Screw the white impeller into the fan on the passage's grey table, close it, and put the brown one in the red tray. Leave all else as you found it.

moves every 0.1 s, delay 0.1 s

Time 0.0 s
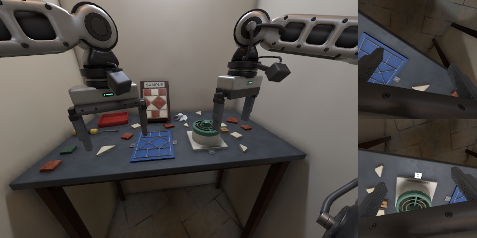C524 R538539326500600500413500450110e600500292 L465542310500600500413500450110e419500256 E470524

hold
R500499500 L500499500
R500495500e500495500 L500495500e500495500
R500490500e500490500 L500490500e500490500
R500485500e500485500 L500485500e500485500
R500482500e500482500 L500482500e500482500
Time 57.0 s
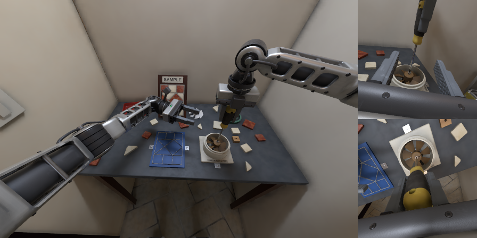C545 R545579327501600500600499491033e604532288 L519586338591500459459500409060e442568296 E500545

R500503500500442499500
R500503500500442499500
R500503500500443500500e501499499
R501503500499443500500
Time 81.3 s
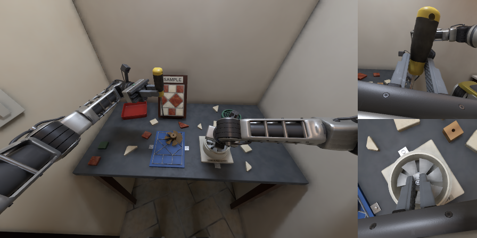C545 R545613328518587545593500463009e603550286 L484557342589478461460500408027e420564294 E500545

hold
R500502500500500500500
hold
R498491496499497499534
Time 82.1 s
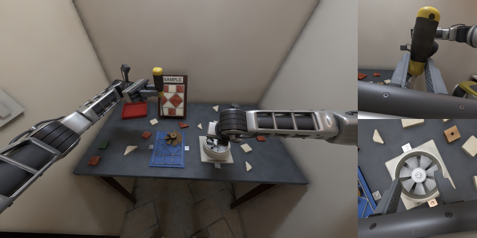C545 R543604325515590541597494477056e604546286 L484557342589478461460500408027e421564293 E500545

R501476502486470492500
R501476502486469494500
R501476502486469495500
R501476502487468496500e502480500
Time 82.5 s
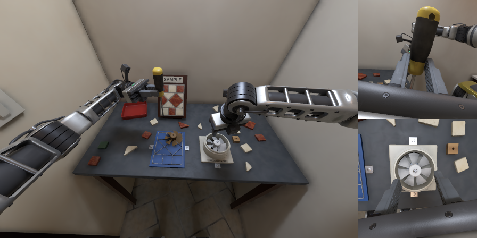C545 R544594326510596527596484523056e606537286 L484557342589478461460500408027e421564293 E500545

R501476501488468496500
R501476502488467498500
R500476502488467499500
R501476502489467501500
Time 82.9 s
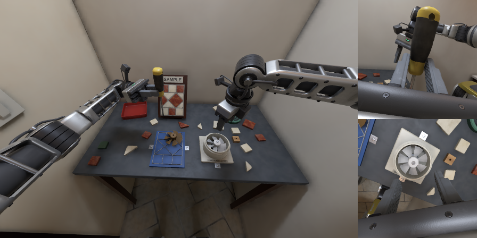C545 R544582326503599510570490571056e606529287 L484557342589478461460500408027e420564293 E500545

R501476501490467502500
R501481501492474502500
R500491501496487501500
hold
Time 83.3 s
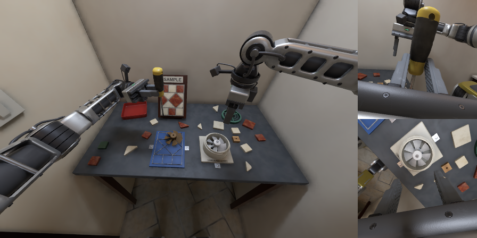C545 R544574327499600500541501591056e605527287 L484557342589478461460500408027e420564293 E500545

hold
R500500499
L510504498
R500500500 L528511494
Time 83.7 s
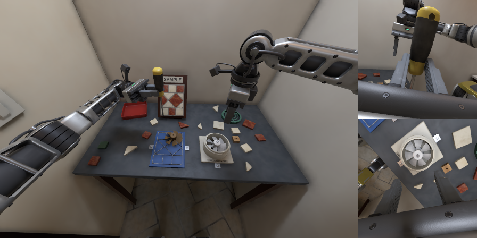C545 R544574327499600500540501591056e605526287 L485557342589478461460500408027e420564293 E500545

L542517490
L546519489
L545519490
L545519490
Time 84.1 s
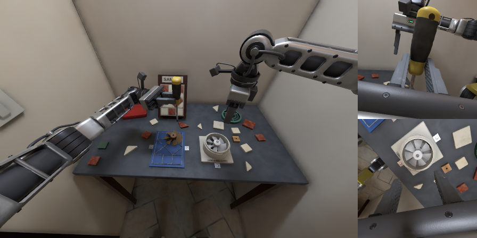C545 R544574327499600500541501591056e605526287 L502564338589478461460500409027e426569293 E500545

L545519490
L545519490
L545519490
L545518490
